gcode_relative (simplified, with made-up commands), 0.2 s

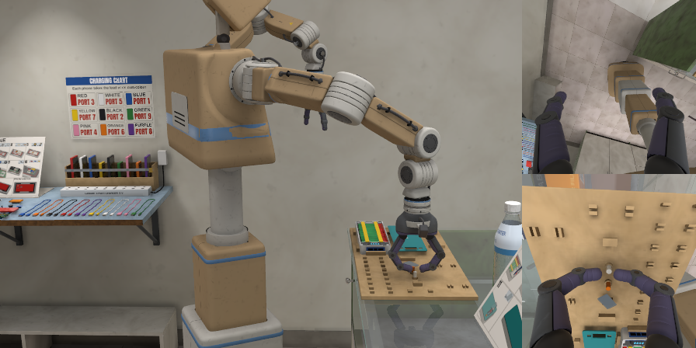R 282 -568 26, 0 0 -100, -91 43 0, 15, tips 0 -18 130, 0 14 130. L 396 218 267, 0 0 -100, 0 -100 0, 126, tips 0 75 146, 0 -74 147. Base. Camera -525 -1775 580, 33 92 -22, 94 -35 -3

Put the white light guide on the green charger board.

T1 G91 G1 X-0.7 Y0.1 Z-2.2 A0.0 B0.0 C0.0 S11.0
T1 M100 (thumb) 0.0 1.0 -1.0
T1 M100 (index) 0.0 -3.0 -1.7
